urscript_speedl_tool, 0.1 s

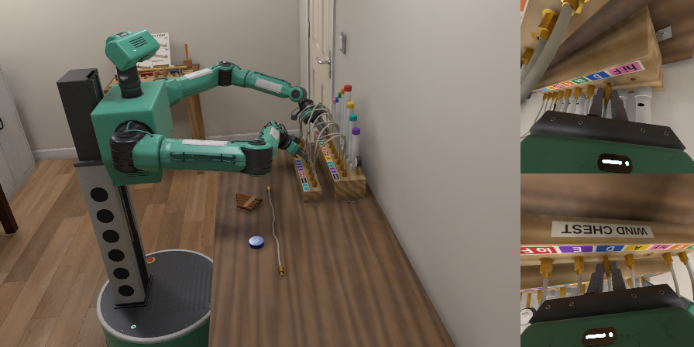R 136 843 1630, 65 69 30, -40 -2 92, 15. L 241 807 1795, 54 69 -48, 67 0 74, 15. Base. Camera 921, -3 49 87, 100 6 0

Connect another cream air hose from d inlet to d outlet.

speedl(in_tool([0.000, 0.000, 0.000, 0.00, 0.00, 0.00]), a=5) # right
rq_move(254) # right
speedl(in_tool([0.000, 0.000, 0.000, 0.00, 0.00, 0.00]), a=5) # left
rq_move(254) # left
set_base([0.000, 0.000, 0.00])
